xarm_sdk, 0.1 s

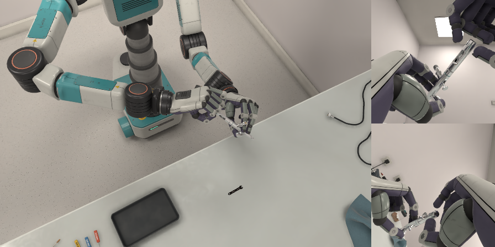R 666 7 1135, 62 52 -58, 7 70 71, 7, tips 18 29 104, 18 66 105, 6 36 86, -9 32 78, -18 32 70. L 711 51 1081, 89 -45 -12, -34 -46 -82, 21, tips 14 -29 122, 23 -65 122, 6 -66 123, -8 -29 64, -17 -31 56. Camera 1019 -266 1928, -42 20 -89, 45 89 -1
right.set_servo_cartesian([665.7, 7.2, 1135.4, 129.3, 23.7, 148.2])
right.set_gripper_position(65)
right.move_thumb(17.7, 29.1, 103.8)
right.move_index(18.3, 66.2, 104.9)
right.move_middle(5.8, 36.0, 86.2)
right.move_ring(-8.5, 31.7, 78.2)
right.move_little(-18.1, 32.5, 70.2)
left.set_servo_cartesian([710.6, 50.6, 1080.7, -98.4, -34.3, -112.0])
left.set_gripper_position(194)
left.move_thumb(14.4, -29.2, 121.8)
left.move_index(22.8, -65.3, 122.2)
left.move_middle(5.9, -65.7, 122.8)
left.move_ring(-7.6, -28.7, 63.9)
left.move_little(-16.9, -30.8, 56.4)

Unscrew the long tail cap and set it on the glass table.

right.set_servo_cartesian([666.2, 6.3, 1135.1, 125.0, 5.7, 133.5])
right.set_gripper_position(64)
right.move_thumb(17.6, 28.6, 104.4)
right.move_index(17.7, 66.9, 105.6)
right.move_middle(5.8, 36.3, 85.6)
right.move_ring(-8.6, 31.6, 77.9)
right.move_little(-17.6, 32.7, 70.6)
left.set_servo_cartesian([710.4, 50.9, 1081.0, -98.5, -34.3, -111.9])
left.set_gripper_position(60)
left.move_thumb(17.6, -52.3, 112.8)
left.move_index(22.4, -55.8, 119.9)
left.move_middle(5.5, -52.9, 117.9)
left.move_ring(-7.7, -28.6, 62.9)
left.move_little(-16.1, -30.8, 57.0)
